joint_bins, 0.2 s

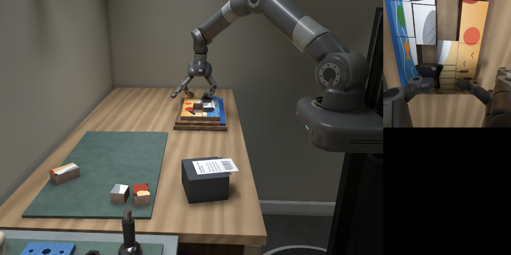R joints 51 53 -1 68 -16 68 -71, 507 -535 58, 4 1 -100, 100 0 4, 44, tips 0 -37 158, 30 116 165, 0 30 160, -30 110 169. Torso joints 765. Base. Camera 457 1046 527, 5 -93 -37, -100 -5 0

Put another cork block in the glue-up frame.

123 121 127 130 126 135 132 82 128 128 128 128 131 124 128 129 128 128 135 123 128 128 128 128
